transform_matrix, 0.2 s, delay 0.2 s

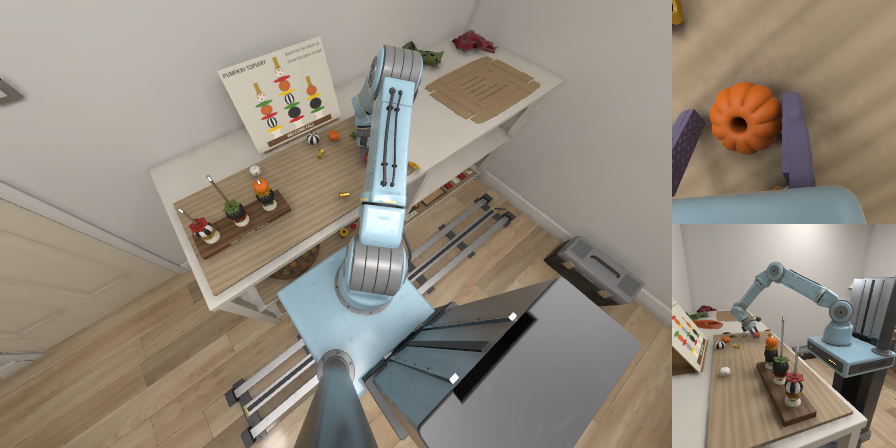R 445 -317 31, -47 28 -84, 50 87 0, 63. Camera -8 147 703, 37 -27 -89, -58 -81 0
matrix: -0.727 0.502 -0.469 0.445 0.419 0.865 0.276 -0.317 0.545 0.004 -0.839 0.031; gripper: 0.063

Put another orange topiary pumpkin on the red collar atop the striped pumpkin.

matrix: -0.726 0.502 -0.470 0.444 0.419 0.865 0.276 -0.318 0.545 0.003 -0.839 0.031; gripper: 0.039
